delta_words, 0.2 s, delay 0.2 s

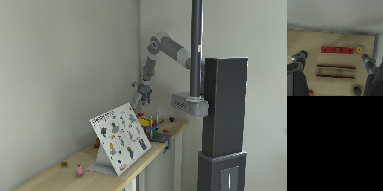R -33 512 2203, -26 96 10, 38 1 93, 152, tips 0 -90 176, 30 125 157, 0 87 178, -30 124 157. Base. Camera 654, 0 19 98, 100 0 0

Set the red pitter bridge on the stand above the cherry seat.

R left 2 down 29 away 13 ccw 1 tipright 2 close 1t500500500i500500500m500500500r500500500 B500500500
